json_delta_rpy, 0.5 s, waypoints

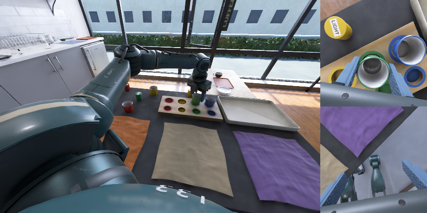R 358 -178 979, 0 0 -100, 0 -100 0, 110. L 613 253 840, 24 -2 -97, -11 -99 -1, 55. Base. Head 43 39. Camera 92 58 1191, 57 53 -63, 68 -73 0

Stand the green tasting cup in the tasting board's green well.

{"right": {"position": {"x": 0.0, "y": 0.1, "z": -0.1}}, "left": {"position": {"x": 0.1, "y": 0.1, "z": -10.3}, "rotation": {"roll": 0.0, "pitch": -0.1, "yaw": 0.0}, "grip": 0.47}, "base": {"forward": 0.0, "left": -0.1, "turn_left": 0.0}}
